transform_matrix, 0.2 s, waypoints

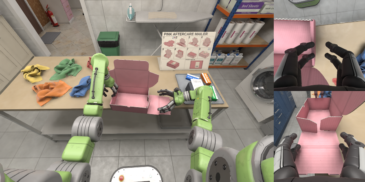R 518 -184 866, 14 87 -47, 99 -16 1, 119, tips 19 -69 147, 18 66 147, -18 68 147, -18 -66 147. L 574 144 907, 1 -1 -100, 17 99 -1, 28, tips 19 24 147, 18 -21 144, -18 -21 144, -18 24 147. Base. Head -3 52. Camera 104 -6 1507, 62 -3 -78, -6 -100 0
right matrix: 0.070 0.987 0.143 0.518 0.466 -0.159 0.870 -0.184 0.882 0.005 -0.471 0.866; gripper: 0.119; thumb: 0.019 -0.069 0.147; index: 0.018 0.066 0.147; middle: -0.018 0.068 0.147; ring: -0.018 -0.066 0.147
left matrix: -0.986 0.169 0.009 0.574 0.169 0.986 -0.009 0.144 -0.011 -0.007 -1.000 0.907; gripper: 0.028; thumb: 0.019 0.024 0.147; index: 0.018 -0.021 0.144; middle: -0.018 -0.021 0.144; ring: -0.018 0.024 0.147
base: 0.000 0.000 0.000
head: -0.056 0.900

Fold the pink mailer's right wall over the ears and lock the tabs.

right matrix: 0.073 0.987 0.141 0.520 0.466 -0.159 0.870 -0.183 0.882 0.002 -0.472 0.866; gripper: 0.105; thumb: 0.019 -0.064 0.147; index: 0.018 0.055 0.147; middle: -0.018 0.056 0.147; ring: -0.018 -0.054 0.147
left matrix: -0.986 0.167 0.000 0.573 0.167 0.986 0.002 0.146 0.000 0.002 -1.000 0.894; gripper: 0.034; index: 0.018 -0.027 0.148; middle: -0.018 -0.025 0.148
